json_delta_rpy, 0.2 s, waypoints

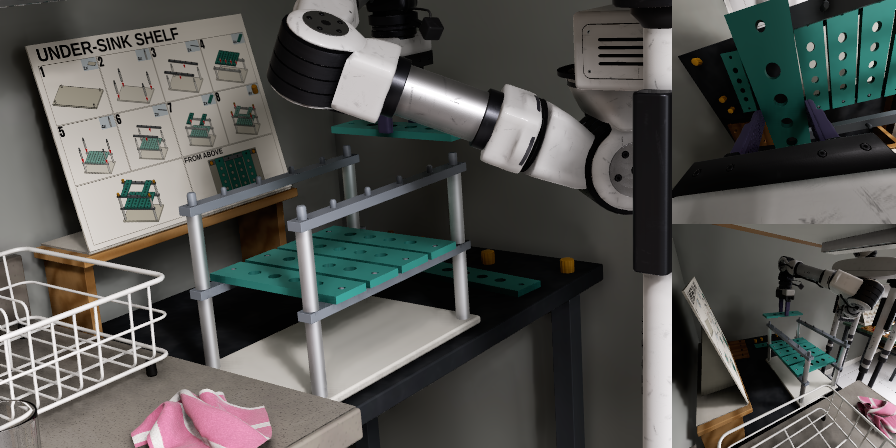R 636 -109 1151, 1 0 -100, 2 100 0, 57. Base. Camera -320 1098 1406, 65 -72 -25, -75 -65 -9

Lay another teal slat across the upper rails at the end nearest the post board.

{"arm": {"position": {"x": -2.8, "y": 52.9, "z": 4.0}, "rotation": {"roll": 0.0, "pitch": 0.0, "yaw": 1.0}, "grip": 0.43}}
